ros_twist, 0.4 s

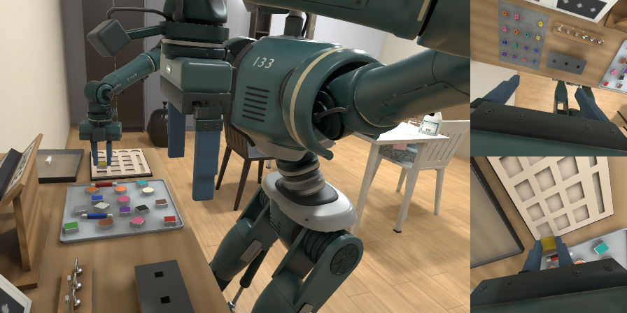R 415 -353 56, 0 1 -100, -98 19 0, 27. L 333 316 309, 0 0 -100, 0 -100 0, 110. Base. Camera 428 661 455, -38 -86 -34, -92 37 9

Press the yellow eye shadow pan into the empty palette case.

right_twist: {linear: {x: -0.001, y: -0.021, z: -0.024}, angular: {x: 0.00, y: 0.01, z: 0.43}}
right_gripper: {position: 0.018}
left_twist: {linear: {x: 0.000, y: 0.000, z: 0.000}, angular: {x: 0.00, y: 0.00, z: 0.00}}
left_gripper: {position: 0.110}
cmd_vel: {linear: {x: 0.000, y: 0.000}, angular: {z: 0.000}}
